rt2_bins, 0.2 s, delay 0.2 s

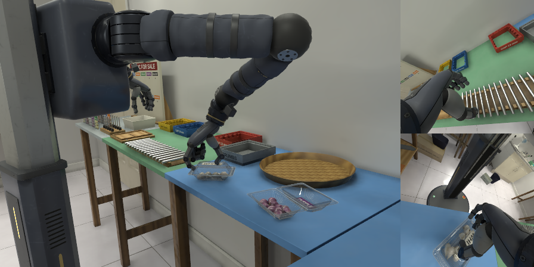R 293 -214 48, 10 -8 -99, -75 65 -13, 39, tips 16 10 113, 15 84 116, 7 44 74, -10 40 66, -22 39 60. L 419 221 185, 0 0 -100, -100 0 0, 60, tips 15 -10 124, 21 -84 125, 4 -84 125, -12 -85 122, -27 -87 109. Camera -387 -807 352, 73 65 -22, 66 -75 -5

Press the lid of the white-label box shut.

0 129 121 142 127 126 115 153 128 128 128 128 128 128 128 128 128 128 128 128 128 128 128 128 128 128 128 128 128 97 128 128 128 128 128 128 128 128 128 128 128 128 128 128 128
